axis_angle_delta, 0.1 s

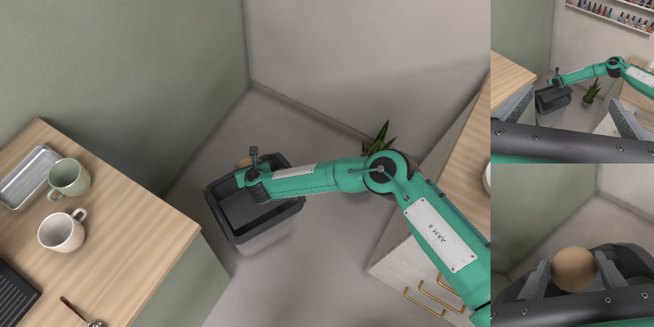R 802 -462 551, 58 -45 -68, -62 -79 0, 65. L 454 51 1116, 37 -85 -37, -91 -41 4, 110. Camera 436 -49 1641, 31 -34 -89, -83 -56 -7

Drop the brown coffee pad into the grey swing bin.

right position: 0.0 0.0 0.0; gripper: 8.5
left position: 0.0 0.0 0.0
